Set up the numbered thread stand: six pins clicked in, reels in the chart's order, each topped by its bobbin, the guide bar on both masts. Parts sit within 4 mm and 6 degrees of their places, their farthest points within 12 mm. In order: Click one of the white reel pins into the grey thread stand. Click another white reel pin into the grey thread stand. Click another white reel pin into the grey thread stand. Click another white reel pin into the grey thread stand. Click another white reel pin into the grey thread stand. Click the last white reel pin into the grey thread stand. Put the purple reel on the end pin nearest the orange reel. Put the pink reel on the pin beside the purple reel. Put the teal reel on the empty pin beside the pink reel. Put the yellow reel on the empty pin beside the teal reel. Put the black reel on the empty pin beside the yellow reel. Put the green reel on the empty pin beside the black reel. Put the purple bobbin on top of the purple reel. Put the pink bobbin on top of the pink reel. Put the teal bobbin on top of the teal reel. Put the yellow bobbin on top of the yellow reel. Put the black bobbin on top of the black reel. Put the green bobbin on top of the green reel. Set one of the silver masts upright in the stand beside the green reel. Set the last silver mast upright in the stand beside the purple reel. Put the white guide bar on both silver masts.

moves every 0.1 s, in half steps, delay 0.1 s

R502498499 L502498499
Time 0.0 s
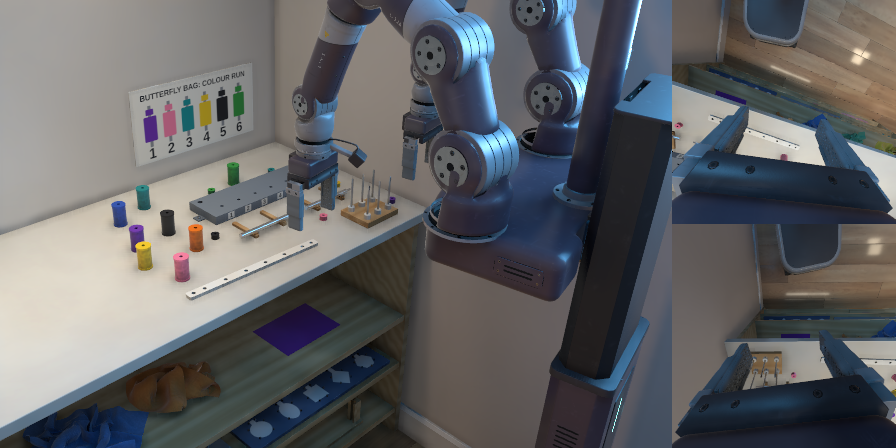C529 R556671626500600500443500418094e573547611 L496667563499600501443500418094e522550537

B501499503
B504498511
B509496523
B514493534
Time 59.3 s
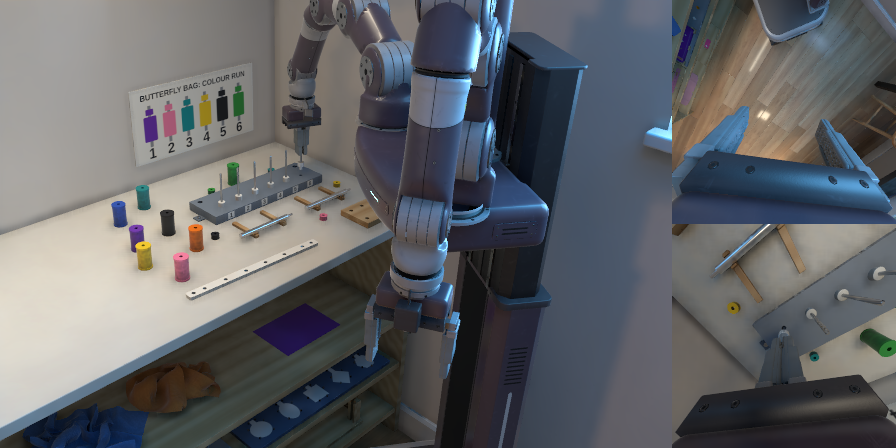C529 R487702716500600500408500461005e504591675 L533667455500600500595500468094e539543474

hold
hold
R501510498
R501520498
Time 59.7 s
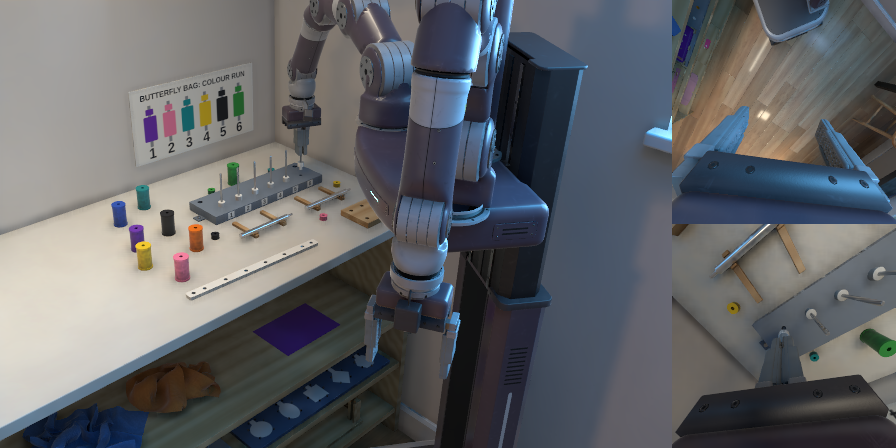C529 R487702716500600500408500461005e504591675 L533667454500600500595500468094e539543474

R501524498
R500522500
R501522498
R501522498
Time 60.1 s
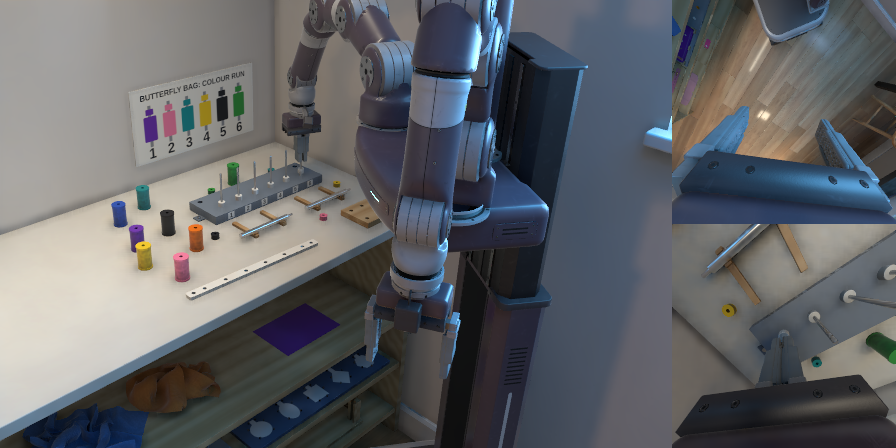C529 R487707716500600500408500461005e504595676 L533667454500600500595500468094e539543474

R501526498
R501530498
hold
hold
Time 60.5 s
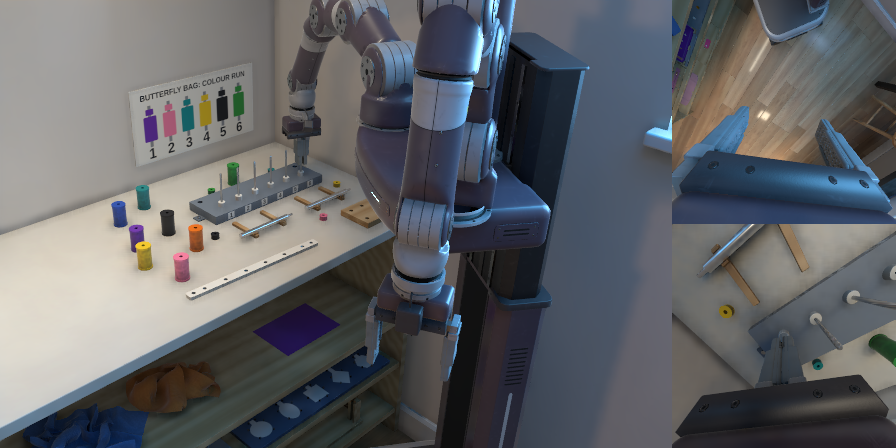C529 R487709716500600500408500461005e504598676 L533667454500600500595500468094e539543474

R501516498
R501510498
R501504498
R501498498
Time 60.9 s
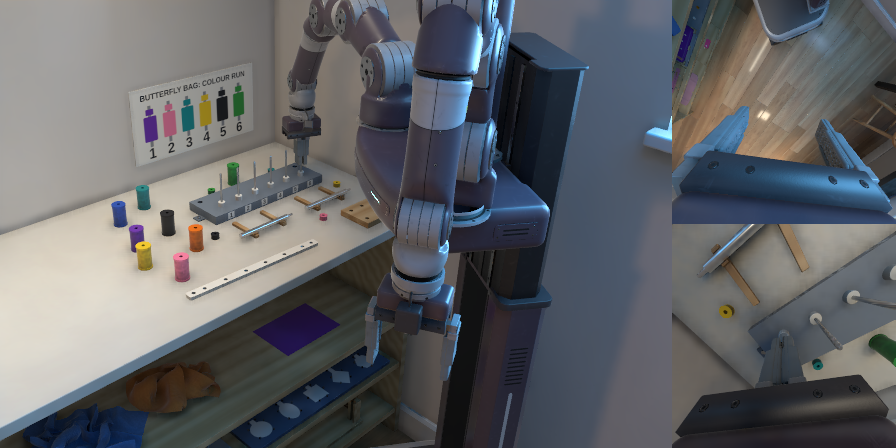C529 R487709716500600500408500461005e504598676 L533667454500600500595500468094e539543474

hold
hold
hold
R501498498500500500514
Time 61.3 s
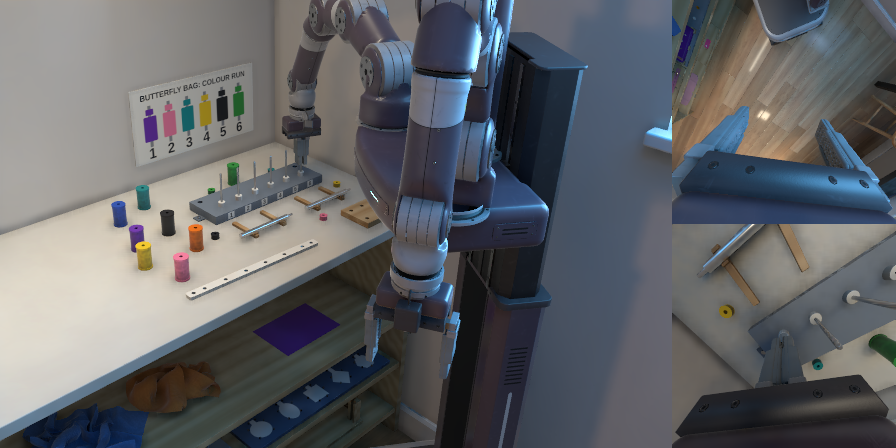C529 R487709716500600500408500461005e504597676 L533667454500600500595500468094e539543474

hold
hold
hold
R501488498
R501472498
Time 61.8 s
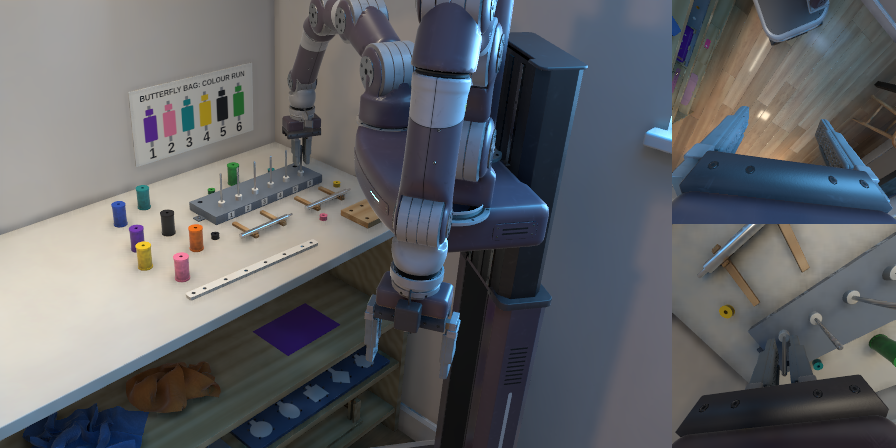C529 R487709716500600500408500461019e504597676 L533667454500600500595500468094e539543474

R501446498
R500416497
R485410484500494500536
R459426455500486500500
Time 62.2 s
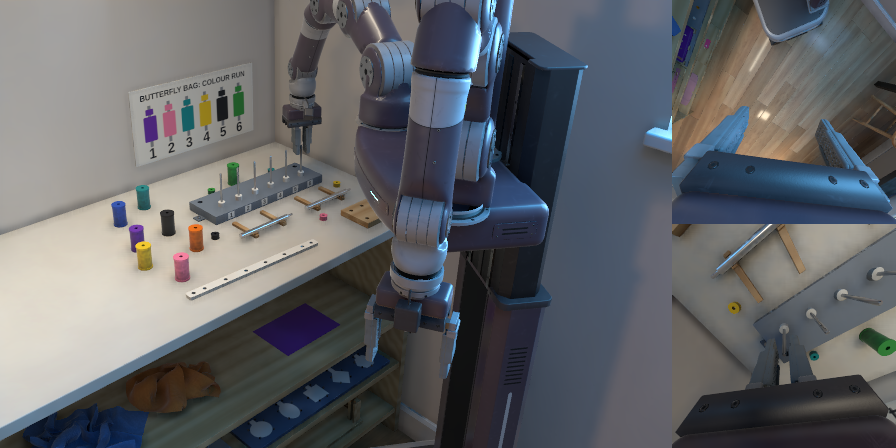C529 R487698716500600500408500461019e505588674 L533667455500600500595500468094e539543474

R437456431500480500500
R425484420502474501500
R419500418502472501500
R420504416500472500500
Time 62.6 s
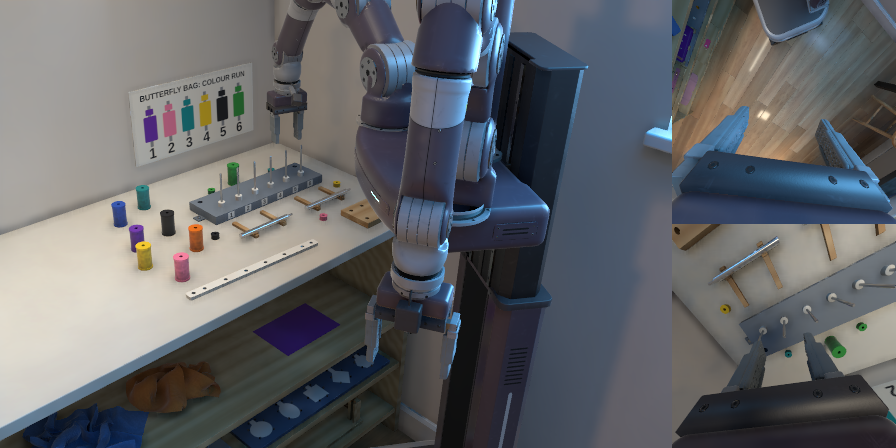C529 R475688704499600502414500449055e498576666 L533667454500600500595500468094e539543474

R422506418499470502500
R422506418500470503500
R421508415500470503500
R421506415500470503500
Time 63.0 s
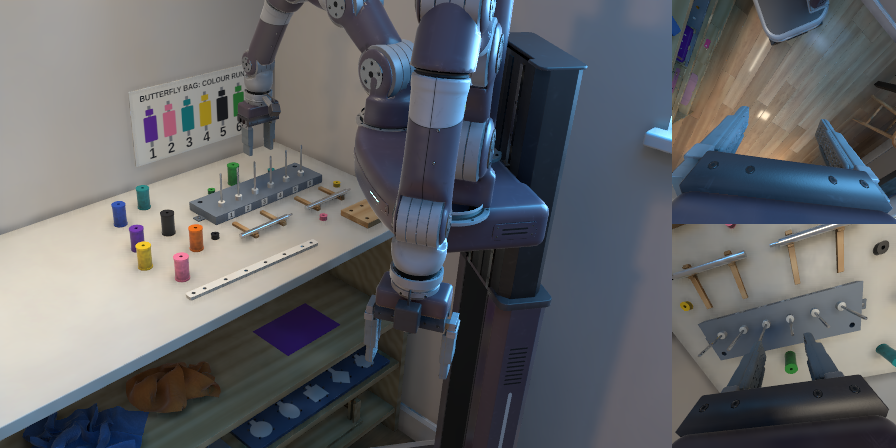C529 R459689687499600502427501432055e487575656 L532667454500600500595500468094e539543474

R421506415500470503500
R421508415500470503500
R421508415500470503500
R420506416500470503500
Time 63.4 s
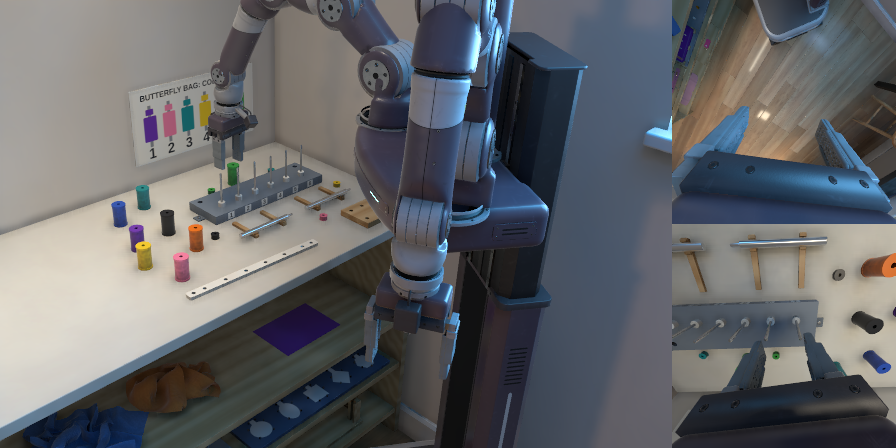C529 R442691670497600503443501418055e476577645 L532667454500600500595500468094e539543474

R420506416499472504500
R420506416499474504500
R423508416500474503500
R423506416500474503500
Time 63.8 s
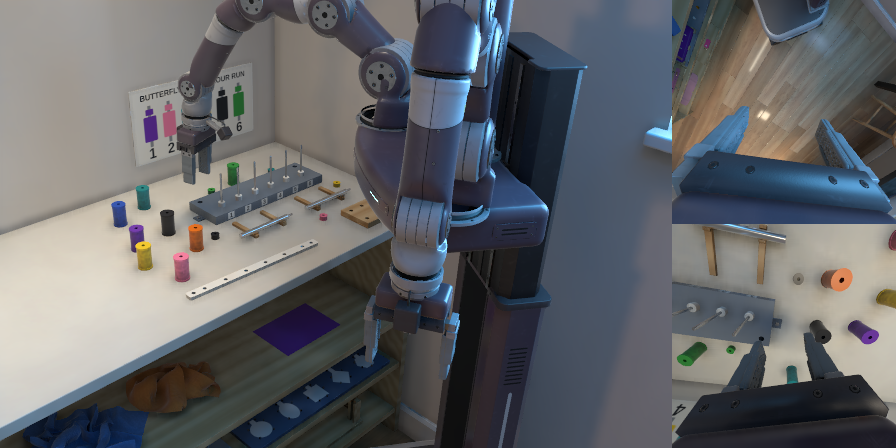C529 R425693652495600503461501408055e468581634 L532667454500600500595500468094e539543474

R423508416499476504500
R423510416499476504500
R425518420499478504500
R430532423499480504500
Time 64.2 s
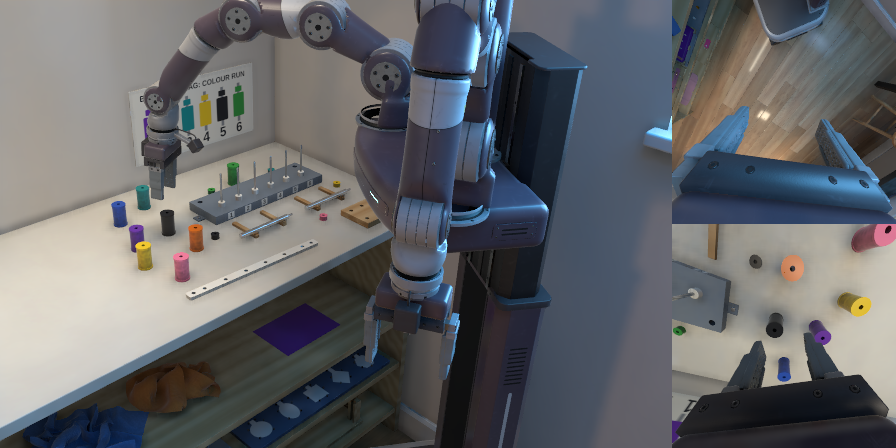C529 R408695635493600502477501403055e460589623 L532667454500600500595500468094e539543474

R447540441499486504500
R470540466499492502500
R488530486499496502500
hold
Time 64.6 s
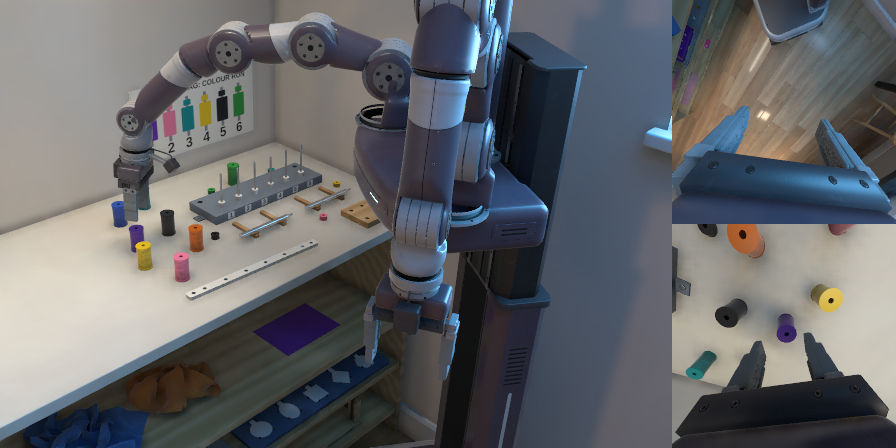C529 R397702623492600502488501401055e456602615 L532667454500600500595500468094e540543474

R500502500
hold
hold
R500510500
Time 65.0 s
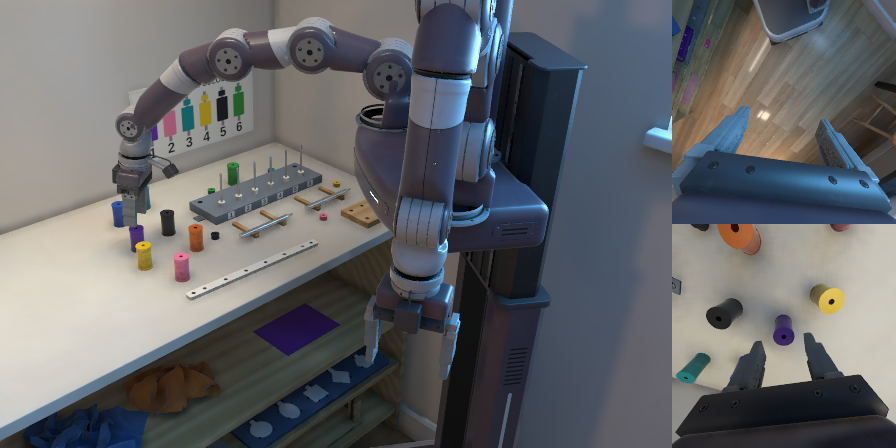C529 R396704622492600501488500401055e456605615 L533667454500600500595500468094e540543474

R500524500
R502540501
R502546501
R502538501
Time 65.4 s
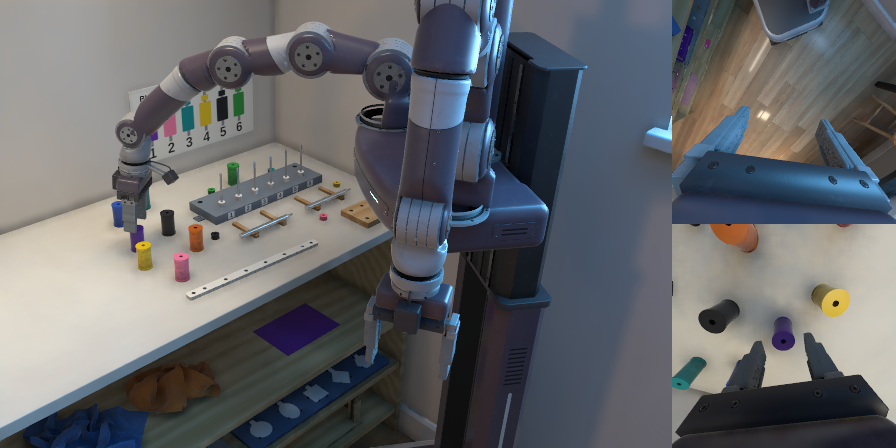C529 R396709622492600501488500401055e456610615 L532667454500600500595500468094e540543474

R502524501
R502512501
hold
hold
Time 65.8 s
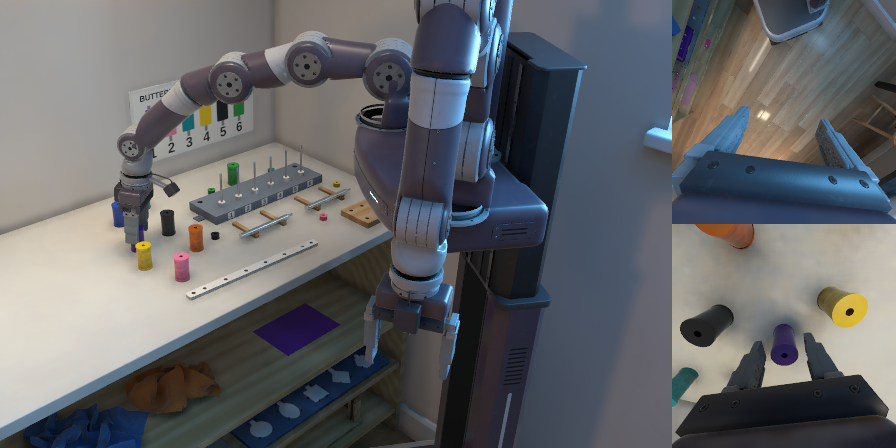C529 R396716622492600501488500401055e456617615 L532667454500600500595500468094e540543474

R501496498500500500472
hold
R502498501
hold
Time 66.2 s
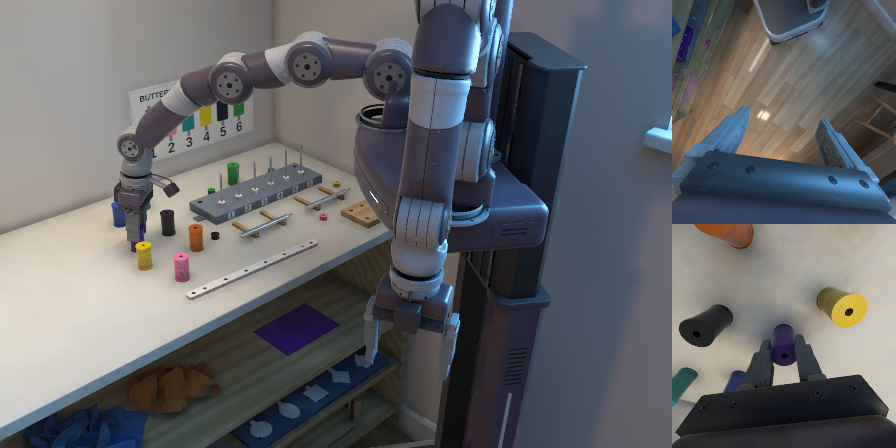C529 R396716622492600501488500401032e456617615 L532667454500600500595500468094e540543474

R502496501
R502480501499500502493
R506462505
R523440522500506500500
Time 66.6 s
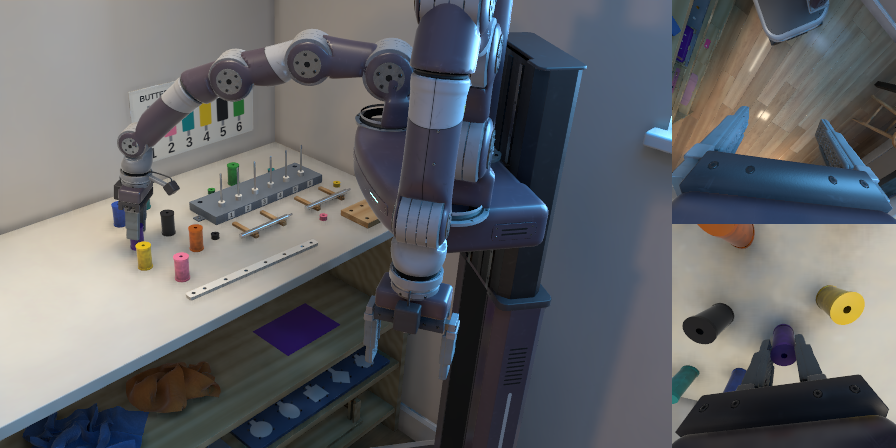C529 R396713623491600501488500401032e456615615 L532667454500600500595500468094e540543474

R541426542501510498500
R557424561501514498500
R565434570501518498500
R570442574500520497500
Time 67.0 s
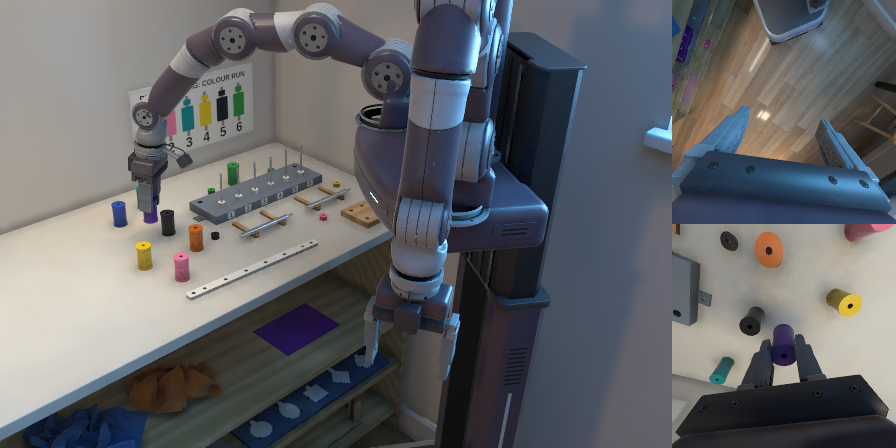C529 R405699632490600502480500402032e458596620 L532667454500600500595500468094e540543474

R572446575500520497500
R572446578500520497500
R572446578501522498500
R573446576501524498500
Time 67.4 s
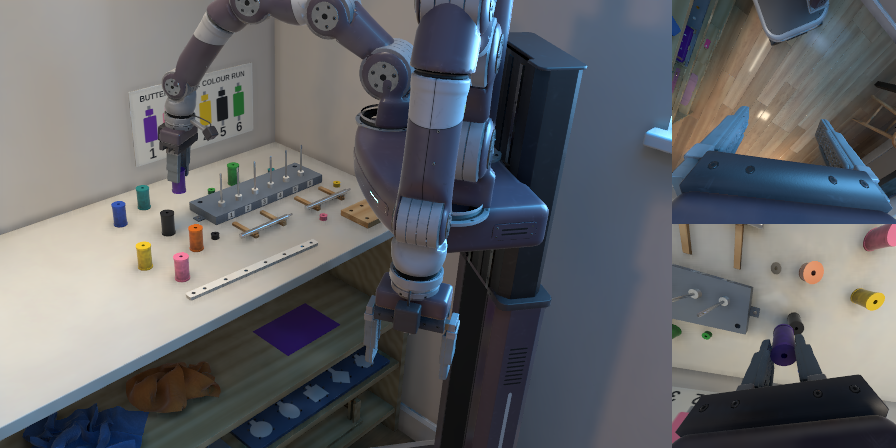C529 R419687648491600503466500406032e466580629 L532667454500600500595500468094e539543474

R572450578501524498500
R573470576500524497500
R568492573500524497500
R544516548501516498500
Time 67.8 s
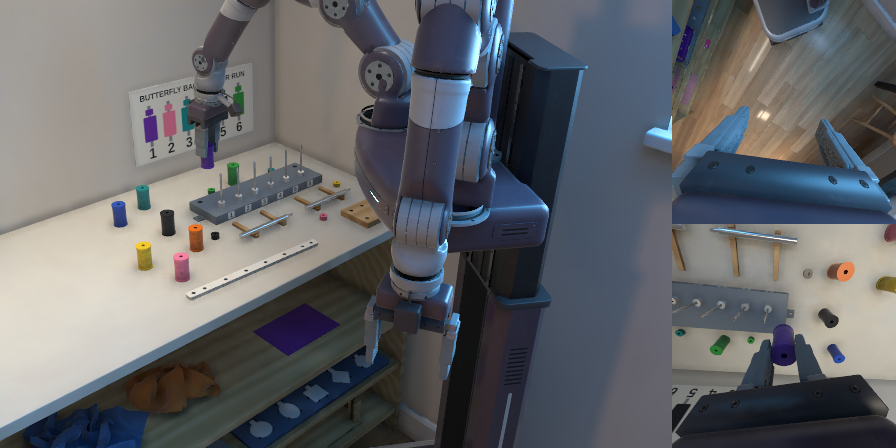C529 R434680663492600504450500413032e476569638 L532667454500600500595500468094e539543474

R519530521
R506522505
R503506500
hold
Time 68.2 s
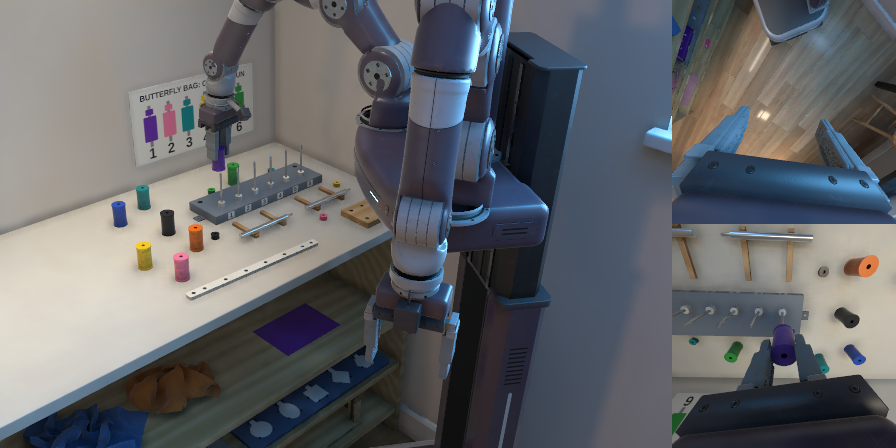C529 R438684668493600505446500416032e478572642 L532667454500600500595500468094e539543474

hold
hold
hold
R504506501497500500500
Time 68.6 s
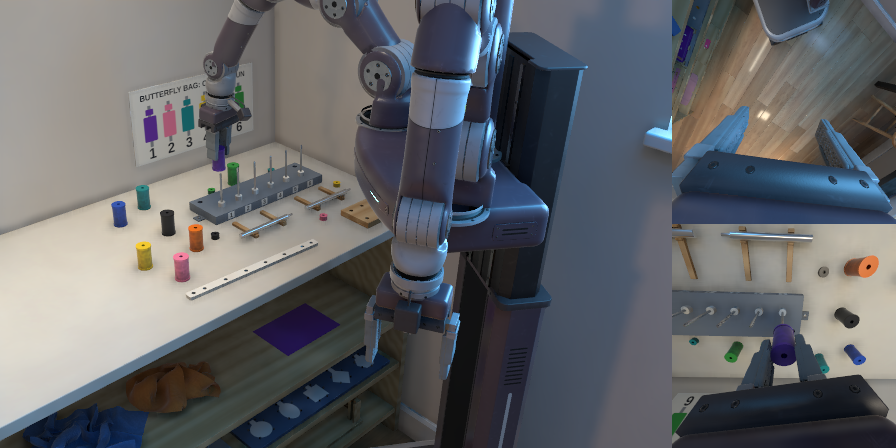C529 R438684668493600505446500416032e478571642 L532667454500600500595500468094e539543474

R507514500496500502500
R507520500
R506522499
R503530500
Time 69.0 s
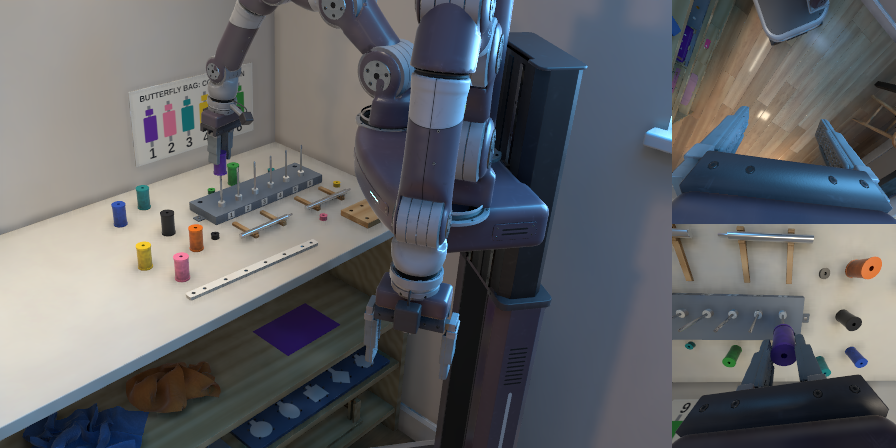C529 R439687668492600503446499416032e478573643 L532667454500600500595500468094e539543474

R501542498
R501554498
R501560498
R501556498
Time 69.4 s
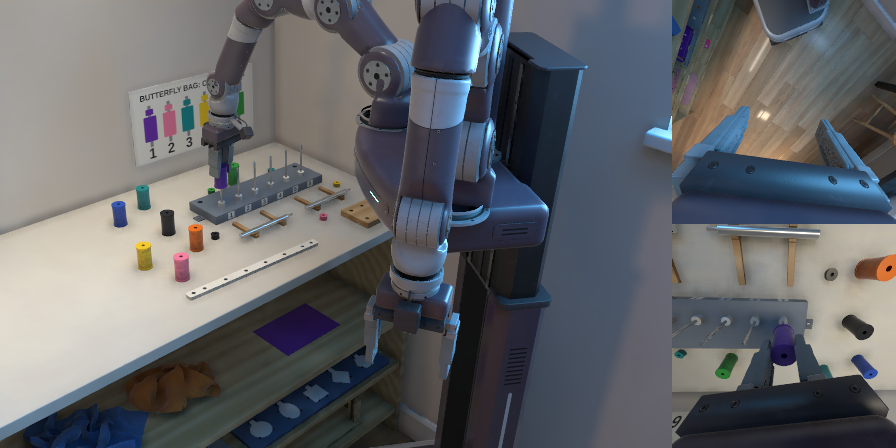C529 R439698668493600503446499416032e475580645 L532667454500600500595500468094e539543474

R503544500
R503528500
R503518500
hold
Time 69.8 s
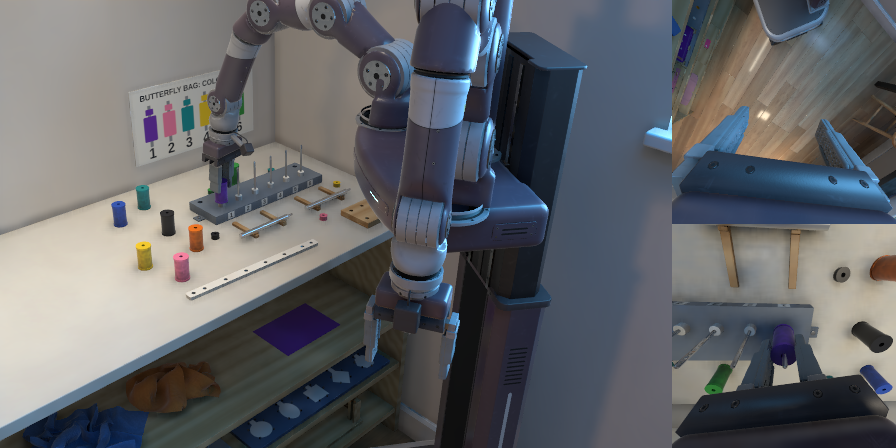C529 R439706668492600503446499416032e473589646 L532667454500600500595500468094e539543474

hold
hold
hold
R500500500500500500500
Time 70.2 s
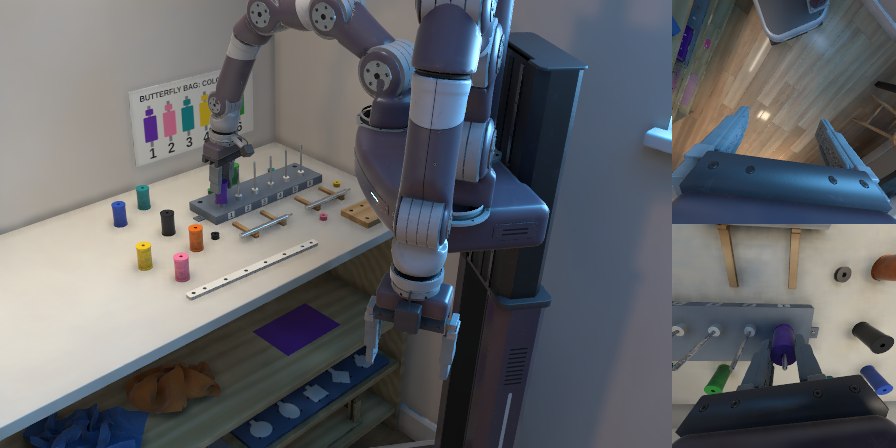C529 R439707668492600504446499416032e473589646 L532667454500600500595500468094e539543474

hold
hold
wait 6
R500498500500500500510
hold
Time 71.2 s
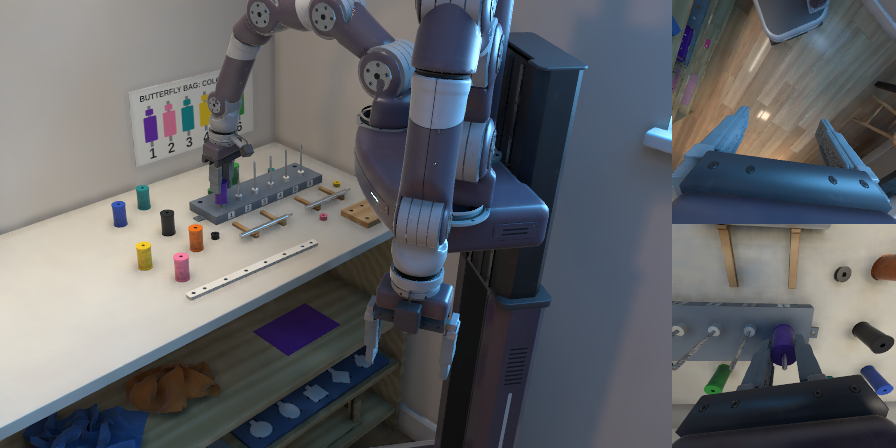C529 R439707668492600504446499416032e473589646 L532667454500600500595500468094e539543474

hold
R503498500
R503492500
R504480498
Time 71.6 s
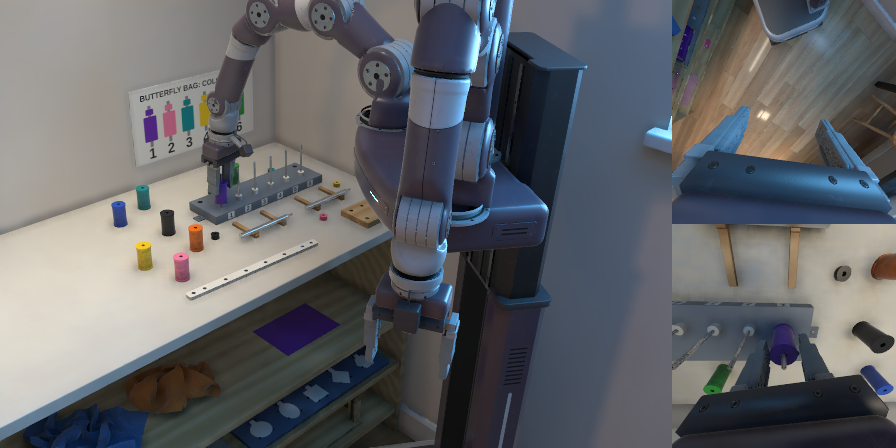C529 R439707668492600504446499416042e473589646 L532667454500600500595500468094e539543474

R502456497
R501426496
R498420476498494499512
R492438440498486499500
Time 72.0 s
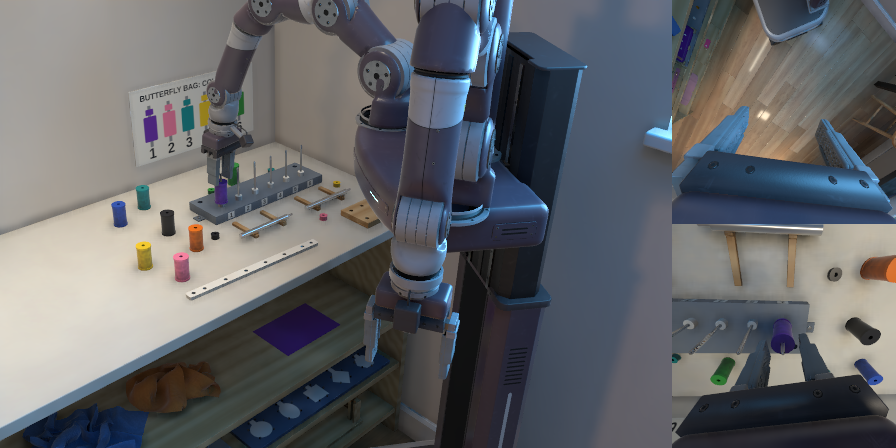C529 R439698667492600504446499416042e475582645 L532667454500600500595500468094e539543474

R488466412500478497500
R485490399498474496500
R484504394498474496500
R484510394498472496500
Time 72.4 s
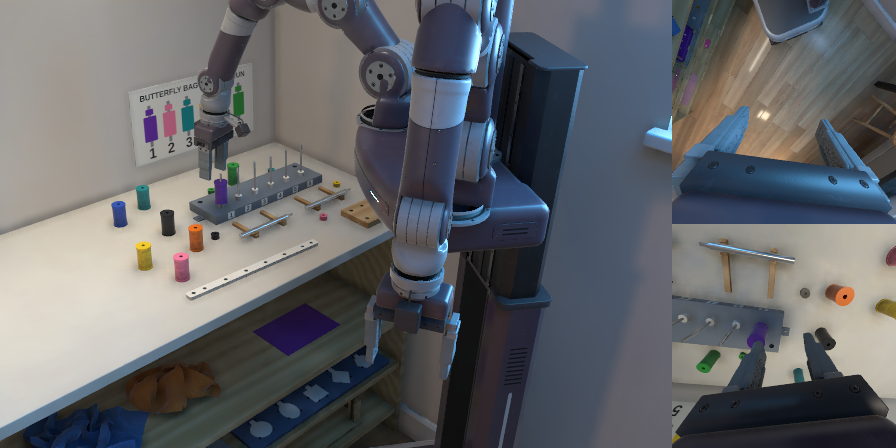C529 R436690651493600502459499409054e473573634 L533667454500600500595500468094e539543474

R485510395498472496500
R485510395498472496500
R485510395498470496500
R485510395498470496500
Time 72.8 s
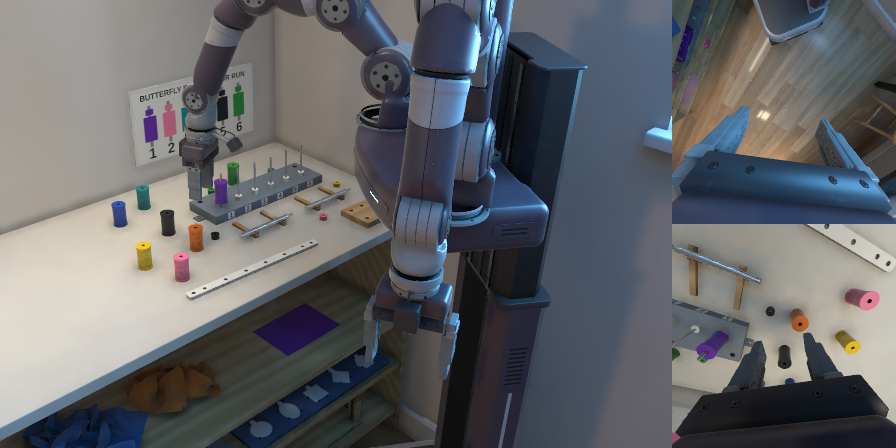C529 R433692629496600501478500403054e469574621 L532667454500600500595500468094e539543474

R485512395500472497500
R485516395500472497500
R485526402498472496500
R486538411497476498500
